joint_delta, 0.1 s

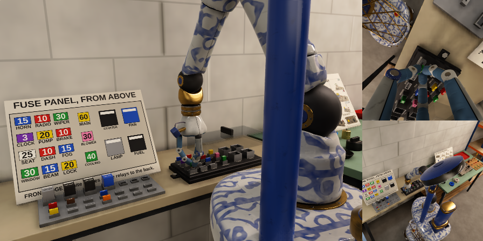R joints -32 21 -10 127 6 32 5, 387 135 59, 0 -1 -100, 98 20 0, 1, tips 0 -11 146, 6 4 145, -7 4 145. Torso joints 524. Base. Camera -384 394 376, 94 -27 -22, -29 -96 -3

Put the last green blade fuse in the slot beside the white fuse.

R502503501499501498498501t500518489i490484490m507489493 B500500500
